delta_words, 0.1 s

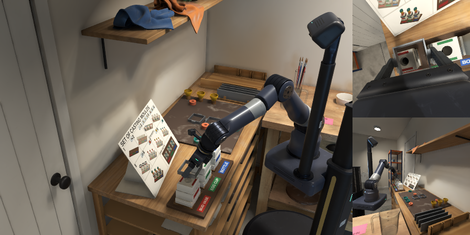R 49 889 1127, -43 88 20, 43 0 90, 98. Base. Camera 1050, 0 50 87, 100 1 0

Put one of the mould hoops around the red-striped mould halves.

R left 5 down 7 near 29 tipnear 1 ccw 1 close 10
